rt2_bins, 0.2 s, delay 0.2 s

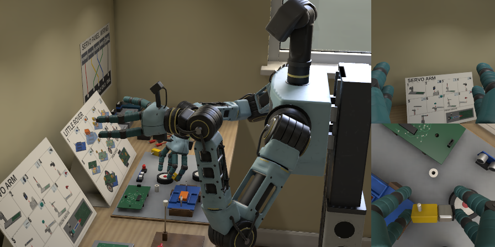R 460 -170 74, 26 21 -94, 60 -80 -2, 56, tips 19 -36 131, 19 36 131, -19 37 131, -19 -37 131. L 470 372 486, 98 -19 -7, -19 -98 3, 112, tips 19 66 131, 19 -66 131, -19 -66 131, -19 66 131. Base. Camera 81 1598 980, 17 -91 -37, -98 -18 0

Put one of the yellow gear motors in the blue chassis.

0 124 151 129 112 164 95 127 128 128 128 128 128 128 128 127 128 128 128 128 128 128 128 128 128 128 0 128 128 128 128 128 128 128 128 128 128 128 128 128 128 128
